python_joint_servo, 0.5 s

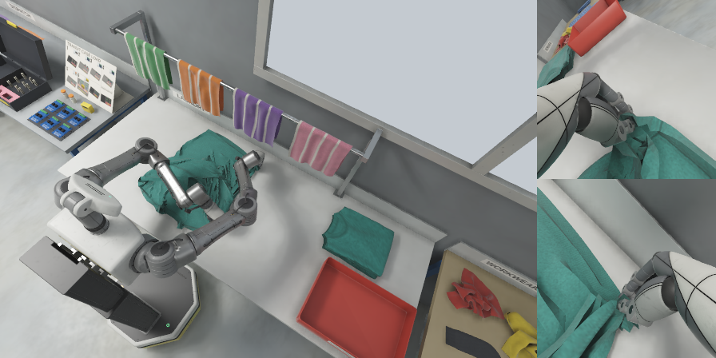R joints 73 36 -84 65 57 -43 48, 860 -176 35, 3 -4 -100, 98 19 2, 0, tips 19 52 131, 22 64 136, 6 59 134, -11 56 131. L joints 74 17 -85 113 54 -50 28, 416 -217 48, 0 -1 -100, 0 100 -1, 0, tips 19 -52 131, 26 -64 137, 6 -57 134, -11 -53 132. Torso joints 680. Base. Camera -33 -627 1461, 50 20 -84, 52 -85 11
right.servo_j([1.280, 0.637, -1.464, 1.126, 0.994, -0.750, 0.840])
right.gripper.move(0.000)
right.move_thumb(0.019, 0.052, 0.131)
right.move_index(0.022, 0.064, 0.136)
right.move_middle(0.006, 0.059, 0.134)
right.move_ring(-0.011, 0.056, 0.131)
left.servo_j([1.296, 0.299, -1.490, 1.977, 0.937, -0.875, 0.493])
left.gripper.move(0.000)
left.move_thumb(0.019, -0.052, 0.131)
left.move_index(0.026, -0.064, 0.137)
left.move_middle(0.006, -0.057, 0.134)
left.move_ring(-0.011, -0.053, 0.132)
torso.move(0.680)
base.move(0.000, 0.000, 0.000)

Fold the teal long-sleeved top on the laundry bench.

right.servo_j([1.299, 0.653, -1.463, 1.148, 1.020, -0.745, 0.768])
right.move_thumb(0.023, 0.082, 0.113)
right.move_index(0.021, 0.038, 0.124)
right.move_middle(0.006, 0.049, 0.129)
left.move_thumb(0.023, -0.083, 0.112)
left.move_index(0.021, -0.036, 0.123)
left.move_middle(0.006, -0.047, 0.129)
